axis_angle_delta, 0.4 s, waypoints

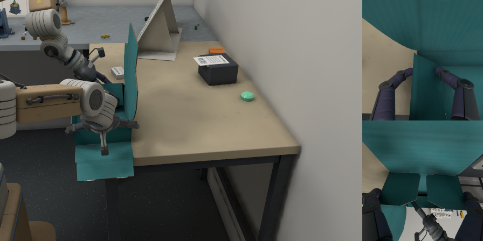R 464 -89 44, 1 73 -68, -100 -1 -2, 126, tips 0 -91 135, 0 90 136. L 505 117 46, 70 3 -72, 5 -100 0, 44, tips 0 34 146, 0 -26 146. Base. Camera 479 -1021 636, 18 84 -52, 98 -18 5

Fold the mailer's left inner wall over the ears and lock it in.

right position: 0.0 0.0 0.0; rotation: -0.12 0.81 0.57 0.1; thumb: 0.0 0.1 0.0; index: 0.0 -0.1 0.0
left position: 0.2 0.5 -1.5; rotation: 0.07 0.78 0.63 3.0; gripper: 3.7; thumb: 0.0 0.0 0.0; index: 0.0 0.6 0.0
base: 0.0 0.0 0.0
